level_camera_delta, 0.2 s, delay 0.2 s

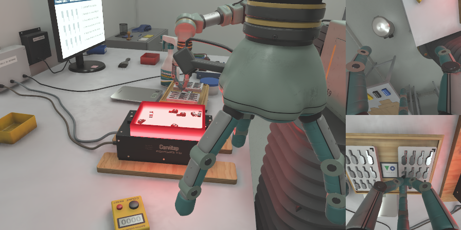R 50 391 1062, -1 100 0, -65 0 -76, 0, tips 0 -7 147, 6 5 147, -6 3 146. L 90 191 233, 0 100 0, 5 0 100, 142, tips 0 82 147, 71 -41 147, -71 -41 147. Base. Camera 517, 1 45 89, 100 -2 0

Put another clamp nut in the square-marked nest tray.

R500503500500500500500t500510494i486489490m514493491 L500500500 B500500500
